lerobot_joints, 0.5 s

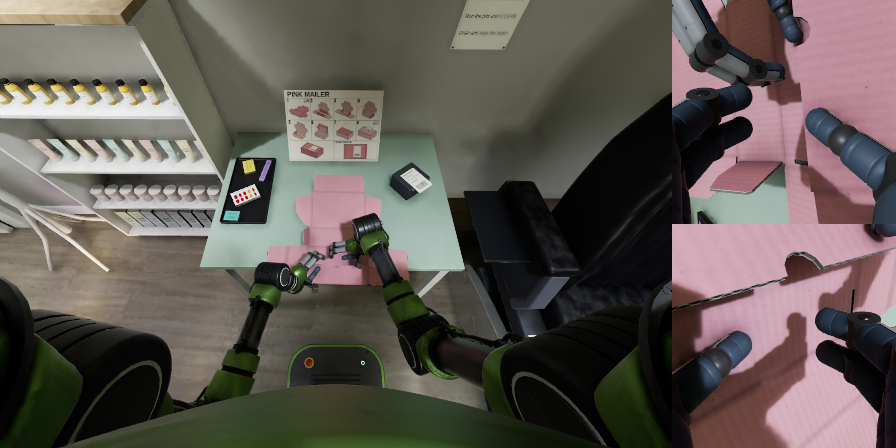R joints -18 7 79 -2 -85 -70, 482 -9 36, 3 61 -79, 2 79 61, 40, tips 0 -30 146, 12 28 147, -12 28 147. L joints -11 -18 103 16 -74 -24, 432 63 73, 64 -54 -55, -54 19 -82, 33, tips 0 22 144, 12 -28 146, -12 -28 146. Torso joints 747. Base. Head 0 60. Camera 94 1 936, 50 0 -87, 0 -100 0
{"right_j1.pos": -18.1, "right_j2.pos": 6.6, "right_j3.pos": 78.7, "right_j4.pos": -2.3, "right_j5.pos": -85.5, "right_j6.pos": -69.9, "right_grip.pos": 32, "right_thumb_x.pos": 0.0, "right_thumb_y.pos": -29.6, "right_thumb_z.pos": 146.0, "right_index_x.pos": 11.5, "right_index_y.pos": 27.8, "right_index_z.pos": 146.9, "right_middle_x.pos": -11.5, "right_middle_y.pos": 27.9, "right_middle_z.pos": 146.9, "left_j1.pos": -11.4, "left_j2.pos": -18.5, "left_j3.pos": 103.3, "left_j4.pos": 15.9, "left_j5.pos": -73.8, "left_j6.pos": -23.9, "left_grip.pos": 26, "left_thumb_x.pos": 0.0, "left_thumb_y.pos": 22.5, "left_thumb_z.pos": 143.8, "left_index_x.pos": 11.5, "left_index_y.pos": -28.1, "left_index_z.pos": 146.5, "left_middle_x.pos": -11.5, "left_middle_y.pos": -27.5, "left_middle_z.pos": 146.5, "t1.pos": 746.9, "forward.pos": 0.0, "left.pos": 0.0, "turn_left.pos": 0.0, "pan.pos": 0.1, "tilt.pos": 60.0}

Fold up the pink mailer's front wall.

{"right_j1.pos": -17.9, "right_j2.pos": 6.4, "right_j3.pos": 77.4, "right_j4.pos": -2.0, "right_j5.pos": -84.5, "right_j6.pos": -69.9, "right_grip.pos": 51, "right_thumb_x.pos": 0.0, "right_thumb_y.pos": -54.0, "right_thumb_z.pos": 147.2, "right_index_x.pos": 11.5, "right_index_y.pos": 28.1, "right_index_z.pos": 147.0, "right_middle_x.pos": -11.5, "right_middle_y.pos": 27.7, "right_middle_z.pos": 147.0, "left_j1.pos": -11.4, "left_j2.pos": -17.9, "left_j3.pos": 102.5, "left_j4.pos": 16.0, "left_j5.pos": -73.2, "left_j6.pos": -24.0, "left_grip.pos": 34, "left_thumb_x.pos": 0.0, "left_thumb_y.pos": 31.7, "left_thumb_z.pos": 146.1, "left_index_x.pos": 11.5, "left_index_y.pos": -29.0, "left_index_z.pos": 147.0, "left_middle_x.pos": -11.5, "left_middle_y.pos": -27.9, "left_middle_z.pos": 146.5, "t1.pos": 746.0, "forward.pos": 0.1, "left.pos": 0.0, "turn_left.pos": 0.0, "pan.pos": 0.1, "tilt.pos": 60.0}
